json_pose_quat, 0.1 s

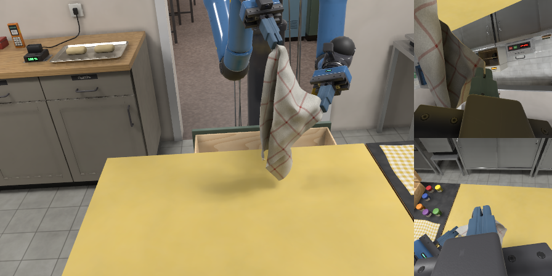R 611 -72 1246, 81 26 -53, 30 -95 -1, 2. L 615 56 1064, 82 -42 -38, 55 76 34, 2. Base. Camera 1492 -210 1547, -84 -4 -54, -1 100 -7
{"right": {"position": [0.611, -0.072, 1.246], "rotation": [0.078, -0.865, -0.132, -0.479], "gripper": 0.002}, "left": {"position": [0.615, 0.056, 1.064], "rotation": [0.556, 0.343, 0.757, -0.028], "gripper": 0.002}, "base": [0.000, 0.000, 0.000]}

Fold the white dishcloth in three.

{"right": {"position": [0.613, -0.072, 1.244], "rotation": [0.033, -0.859, -0.191, -0.473], "gripper": 0.004}, "left": {"position": [0.618, 0.069, 1.075], "rotation": [0.539, 0.379, 0.752, 0.013], "gripper": 0.000}}
